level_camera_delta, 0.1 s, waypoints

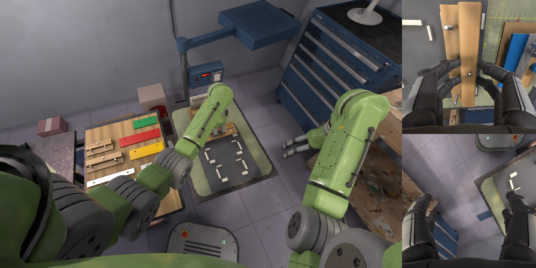R 373 577 273, 0 100 0, -99 0 17, 126, tips 18 -74 147, 18 74 147, -18 74 147, -18 -74 147. L 67 723 477, 0 100 8, -31 -7 95, 23, tips 18 19 146, 18 -20 146, -18 -20 146, -18 19 146. Base. Camera 781, 0 85 53, 100 0 0

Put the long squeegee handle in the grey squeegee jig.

R499500500500500500500 L504509510501500500486t500472486i500539479m500539478r500463480 B500500500
